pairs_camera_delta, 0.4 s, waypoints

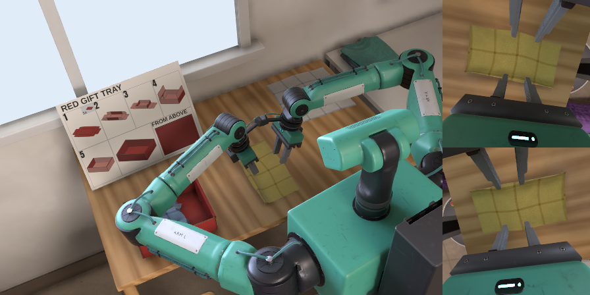R 188 24 1634, -16 76 63, -40 -63 66, 37. L 96 59 1615, 34 56 76, 41 63 -65, 37. Base. Camera 2040, -9 -68 -72

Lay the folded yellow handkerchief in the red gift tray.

R: position x=+3 y=+36 z=+31 rotation rx=+0.0 ry=-2.3 rz=-2.7 | L: position x=+11 y=+37 z=+29 rotation rx=-0.5 ry=-2.2 rz=-2.6 | base forward=+0 left=+0 turn_left=+0.0
